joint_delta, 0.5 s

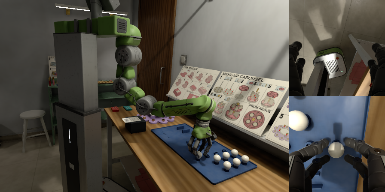R joints 80 -9 54 62 129 136 -104, 156 -613 48, 0 0 -100, -89 46 0, 28, tips 18 -22 147, 18 22 147, -18 22 147, -18 -23 147. L joints 63 -17 82 50 115 154 -146, 269 563 151, 0 0 -100, 95 -31 0, 126, tips 18 74 147, 18 -74 147, -18 -74 147, -18 74 147. Torso joints 698. Base. Camera -663 -861 539, 78 57 -25, 60 -80 4

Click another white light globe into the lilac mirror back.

R498494500506501498503499t500500500i500500500m500501500r500500499 B500500500
